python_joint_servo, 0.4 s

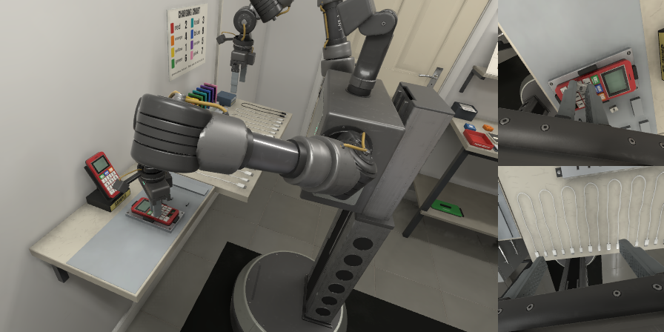R joints 162 12 -147 120 -30 47 -173, 421 -179 276, 0 0 -100, 0 -100 0, 110. L joints 115 36 -125 108 -65 13 27, 509 288 52, 0 0 -100, 74 -67 0, 14. Torso joints 673. Base. Camera 208 790 645, 10 -80 -59, -97 -22 14
right.servo_j([2.821, 0.207, -2.558, 2.087, -0.515, 0.819, -3.012])
right.gripper.move(0.110)
left.servo_j([2.005, 0.625, -2.187, 1.892, -1.129, 0.222, 0.473])
left.gripper.move(0.014)
torso.move(0.673)
base.move(0.000, 0.000, 0.000)

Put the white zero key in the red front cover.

right.servo_j([2.821, 0.207, -2.558, 2.088, -0.515, 0.818, -3.012])
left.servo_j([2.010, 0.626, -2.166, 2.010, -1.128, 0.184, -0.213])
left.gripper.move(0.012)
